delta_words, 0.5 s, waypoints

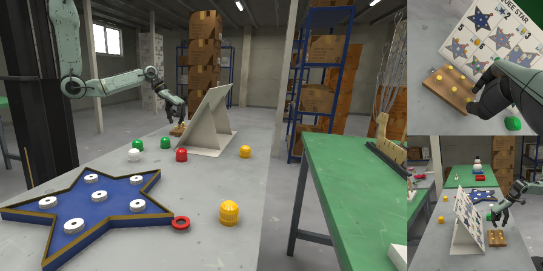R -138 257 1127, -1 100 0, 97 1 -24, 13, tips 20 33 148, 21 79 150, 8 52 90, -14 48 80. Base. Camera 330, 1 28 96, 100 -3 0

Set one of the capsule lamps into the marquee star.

R left 1 down 29 tipaway 0 close 7t499506500i500494500m500500500r500500500
